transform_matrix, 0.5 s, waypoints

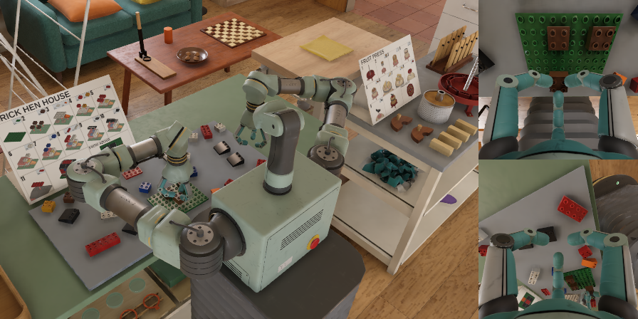R 402 -316 953, 0 0 -100, -59 81 0, 32, tips 0 -24 133, 21 12 133, -20 12 132. L 400 9 907, 0 0 -100, 49 -87 0, 22, tips 0 19 133, 16 -9 133, -17 -9 133. Base. Camera -451 627 1965, 53 -55 -65, -69 -73 6
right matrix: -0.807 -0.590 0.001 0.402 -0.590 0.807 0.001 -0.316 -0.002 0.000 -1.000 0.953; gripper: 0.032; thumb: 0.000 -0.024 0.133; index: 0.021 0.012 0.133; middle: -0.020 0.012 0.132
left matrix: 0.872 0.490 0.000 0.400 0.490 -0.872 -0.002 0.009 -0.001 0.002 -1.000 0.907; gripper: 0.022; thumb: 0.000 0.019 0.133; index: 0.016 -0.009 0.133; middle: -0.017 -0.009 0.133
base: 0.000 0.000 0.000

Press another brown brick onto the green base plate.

right matrix: -0.807 -0.590 0.001 0.402 -0.590 0.807 0.001 -0.315 -0.002 0.000 -1.000 0.953; thumb: 0.000 -0.023 0.132; index: 0.021 0.012 0.132
left matrix: 0.866 0.498 0.032 0.400 0.498 -0.867 0.006 0.010 0.031 0.010 -0.999 0.898; gripper: 0.007; thumb: 0.000 0.009 0.126; index: 0.001 -0.001 0.123; middle: -0.002 -0.001 0.122
